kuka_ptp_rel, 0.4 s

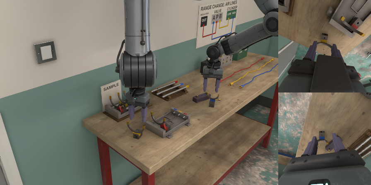R joints -48 -1 17 110 -27 -60 65, 100 -318 116, 0 1 -100, 80 60 1, 50. L joints -24 20 -36 102 -3 -71 -25, 183 130 101, 0 0 -100, -93 -36 0, 50. Torso joints 772. Base. Camera -528 760 692, 67 -60 -44, -68 -73 -3

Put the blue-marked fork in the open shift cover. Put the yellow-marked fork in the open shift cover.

R: PTP_REL {A1 2.97, A2 -3.11, A3 6.09, A4 -3.93, A5 -2.20, A6 1.20, A7 4.47}
